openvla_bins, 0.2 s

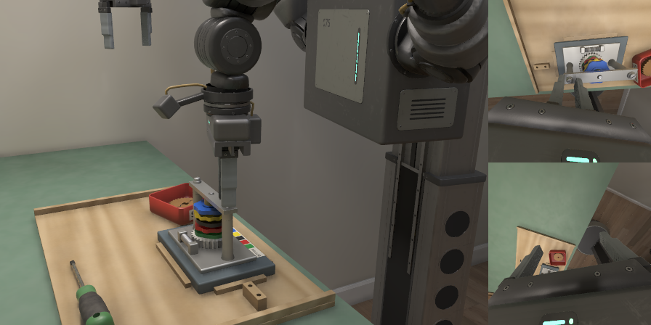R -257 -269 1088, 0 96 30, 49 -26 83, 110. L -24 46 697, -1 95 30, -16 -30 94, 20. Camera 1239, 0 -95 -30

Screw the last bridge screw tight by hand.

128 128 128 128 128 128 255 128 128 128 128 127 128 0
